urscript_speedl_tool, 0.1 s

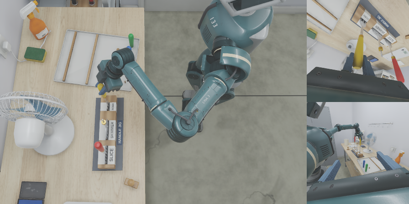R 165 952 1005, -43 7 -90, -88 -27 40, 110. L -174 1039 405, -47 86 -19, 40 2 -92, 25. Base. Camera 2235, 3 95 32, 100 -3 0

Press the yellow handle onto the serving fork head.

speedl(in_tool([0.000, 0.000, 0.000, 0.00, 0.00, 0.00]), a=5) # right
rq_move(0) # right
speedl(in_tool([0.000, 0.000, 0.000, 0.00, 0.00, 0.00]), a=5) # left
rq_move(255) # left
set_base([0.000, 0.000, 0.00])
